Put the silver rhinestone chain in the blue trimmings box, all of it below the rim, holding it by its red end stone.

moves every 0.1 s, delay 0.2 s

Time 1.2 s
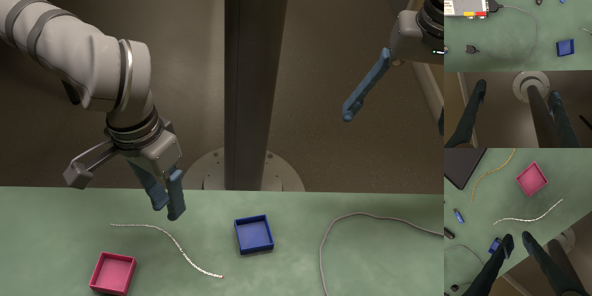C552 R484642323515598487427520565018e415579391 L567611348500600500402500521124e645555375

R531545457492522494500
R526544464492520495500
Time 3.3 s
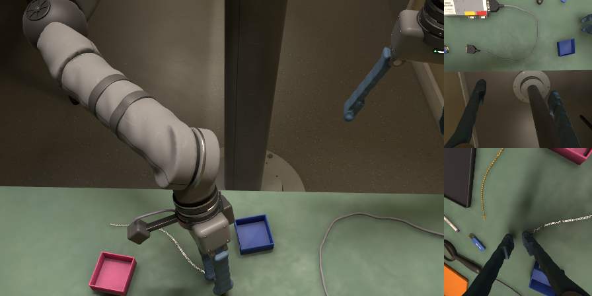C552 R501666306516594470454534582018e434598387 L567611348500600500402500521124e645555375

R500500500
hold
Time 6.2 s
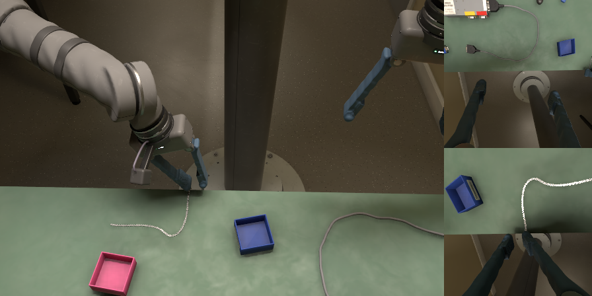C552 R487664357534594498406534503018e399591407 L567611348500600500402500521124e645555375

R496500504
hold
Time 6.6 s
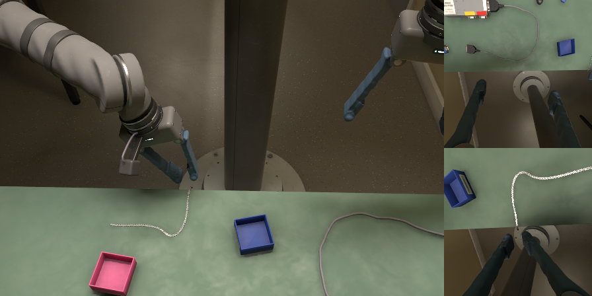C552 R484664359534594499406534503018e396591410 L567611348500600500402500521124e645555375

R504514500
R509526499e509518499
R510529500
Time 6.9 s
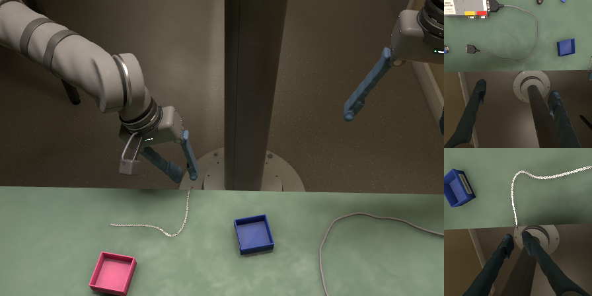C552 R484664359534594499406534503018e396591410 L567611348500600500402500521124e645555375

R508522499
R505512500
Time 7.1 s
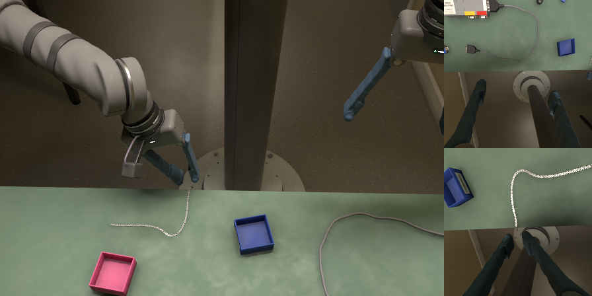C552 R486669359534594499406534503018e398595409 L567611348500600500402500521124e645555375

hold
hold
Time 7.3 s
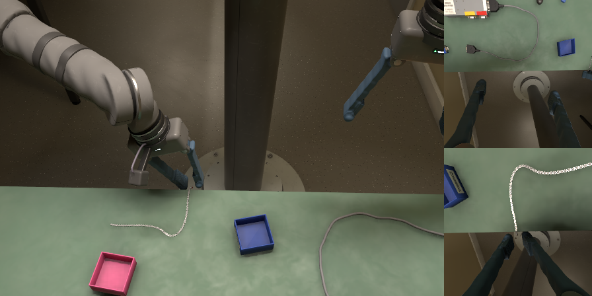C552 R487672359534594499406534503018e399597409 L567611348500600500402500521124e645555375

R500501500500500500482
hold
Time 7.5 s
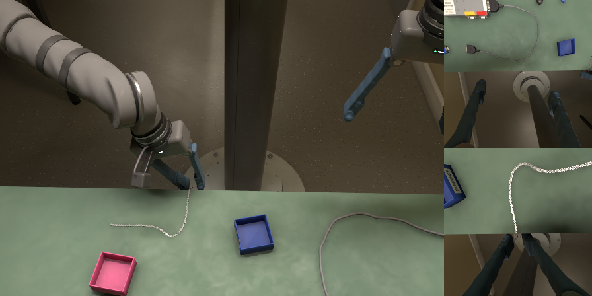C552 R487673359534594499406534503018e399597409 L567611348500600500402500521124e645555375

hold
hold
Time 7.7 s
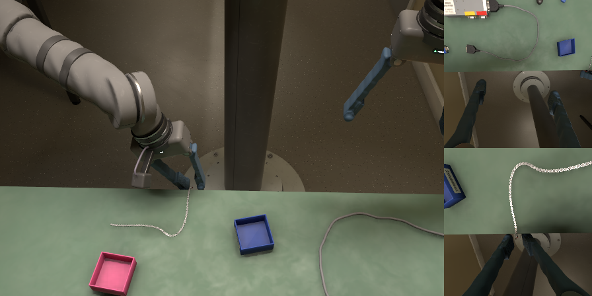C552 R487673359534594499406534503018e399597409 L567611348500600500402500521124e645555375

hold
hold
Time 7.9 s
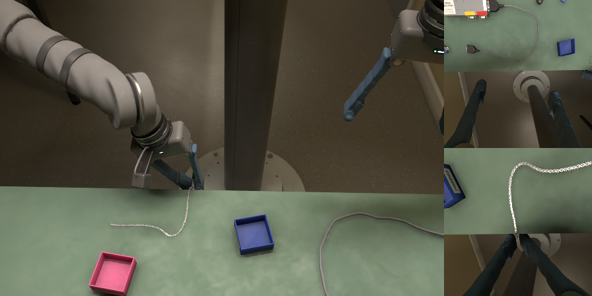C552 R487673359534594499406534503000e399597409 L567611348500600500402500521124e645555375

R500498500
R500490500
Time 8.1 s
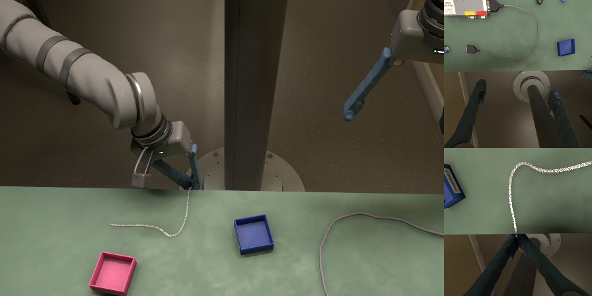C552 R487673359534594499406534503000e399597409 L567611348500600500402500521124e645555375

R500479499
R500468493
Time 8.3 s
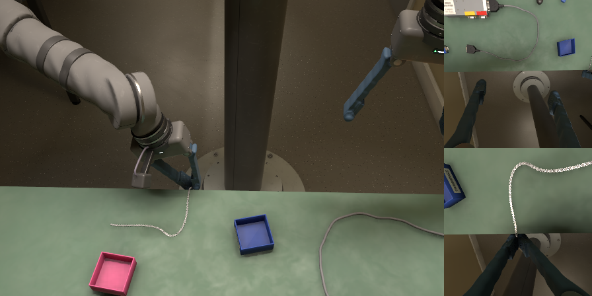C552 R487672359534594499406534503000e399596409 L567611348500600500402500521124e645555375

R500463487
R500471488
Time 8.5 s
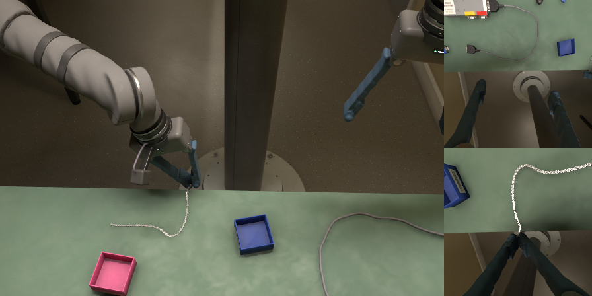C552 R487668358534594499406534503000e399594408 L567611348500600500402500521124e645555375

R500483493
hold
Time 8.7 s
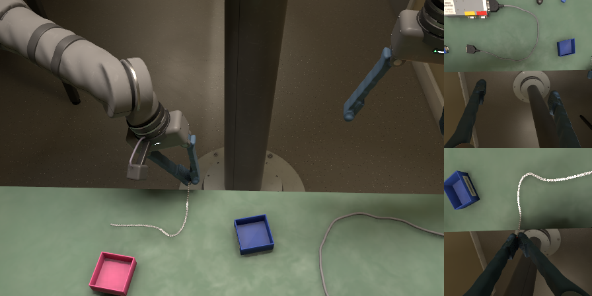C552 R487662356534594499406534503000e399591407 L567611348500600500402500521124e645555375

hold
hold
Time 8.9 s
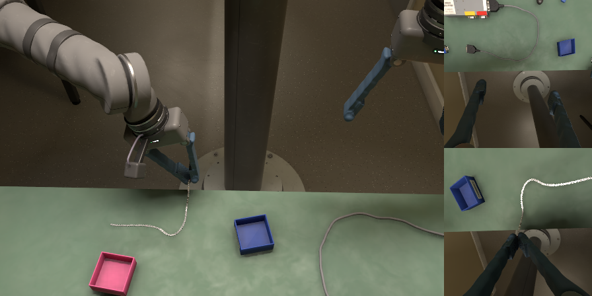C552 R487660356534594499406534503000e399590406 L567611348500600500402500521124e645555375

hold
R499495498500499500500
R498488496
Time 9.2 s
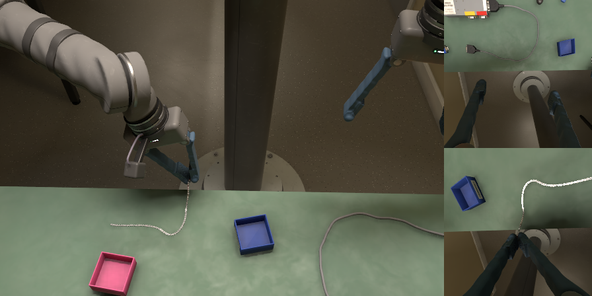C552 R487660356534594499406534503000e399590406 L567611348500600500402500521124e645555375

R498479494500498500500
R497472493
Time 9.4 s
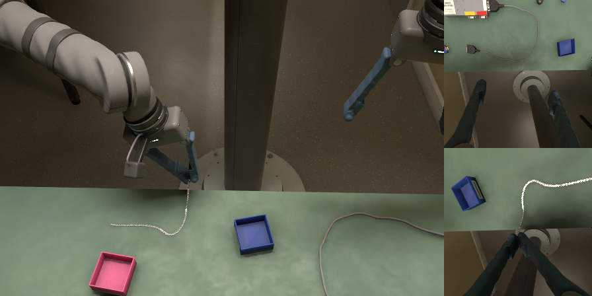C552 R487659355534594499406534502000e399589406 L567611348500600500402500521124e645555375

R496463490500497500500
R495455488500497500500
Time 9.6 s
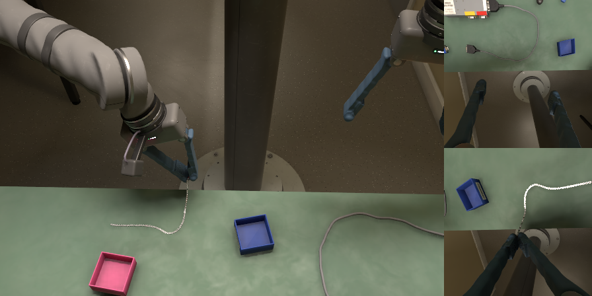C552 R487655354534594499406534501000e399587405 L567611348500600500402500521124e645555375

R494445486500496500500
R494439485500496500500
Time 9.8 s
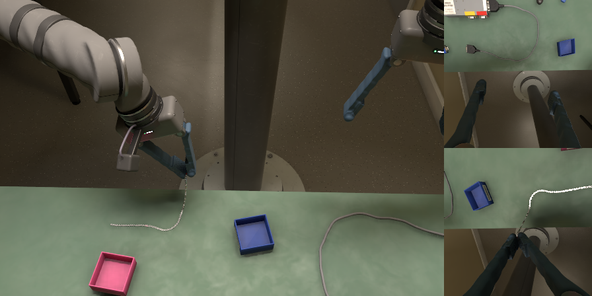C552 R486648352534594500406534500000e398582404 L567611348500600500402500521124e645555375

R494436485500495500500e503465491
R494437486501495500500
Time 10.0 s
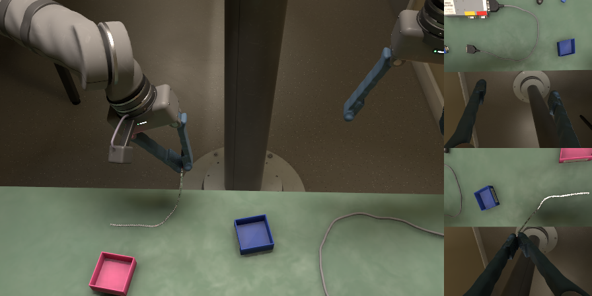C552 R485639350534594500406534498000e398577403 L567611348500600500402500521124e645555375

R495441487501495500500
R495444489501495500500
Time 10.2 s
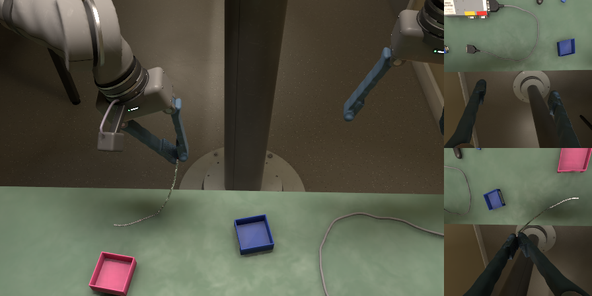C552 R484628347534594501406534495000e399571401 L567611348500600500402500521124e645555375

R496449492500496500500
R498453494500496500500
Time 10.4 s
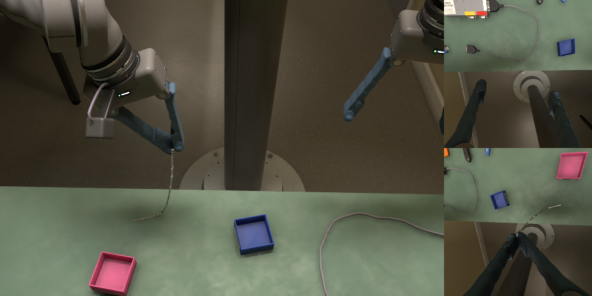C552 R483619345534594503406534493000e400566400 L567611348500600500402500521124e645555375

R503460495500496500500
R508467495500496500500
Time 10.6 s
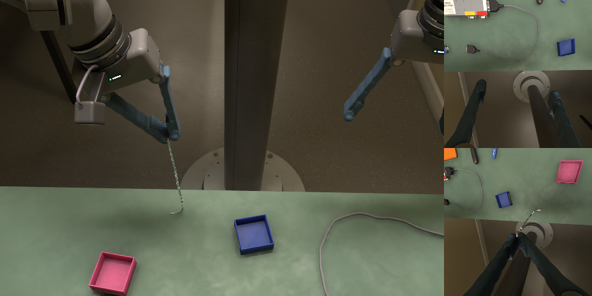C552 R482611344534594503406534491000e401561400 L567611348500600500402500521124e645555375

R515473494500496500500
R521478493
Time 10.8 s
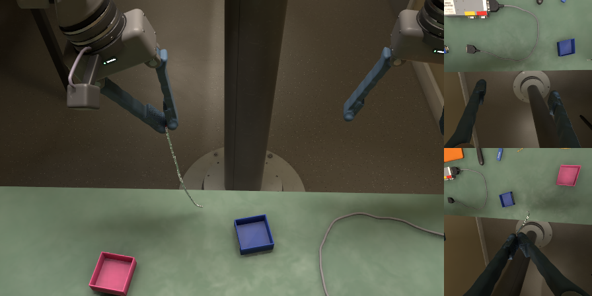C552 R483605343534594504407534489000e402557399 L567611348500600500402500521124e645555375

R528483490500497500500
R534488488
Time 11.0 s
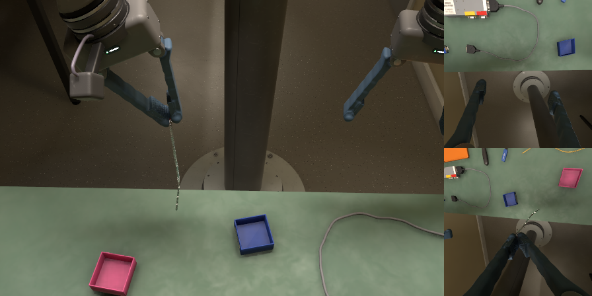C552 R486601342534594505407534487000e405554397 L567611348500600500402500521124e645555375

R541493486500498500500
R546497485500498500500
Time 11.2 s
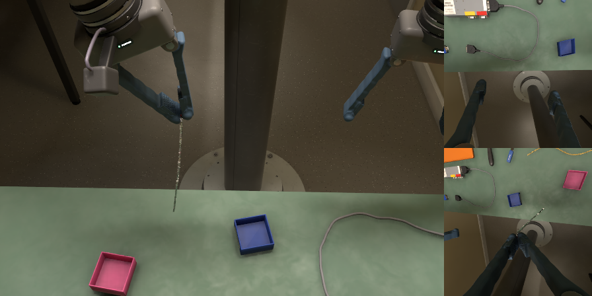C552 R491599340534594505407534485000e410553394 L567611348500600500402500521124e645555375

R546499484
R543500485499498500500
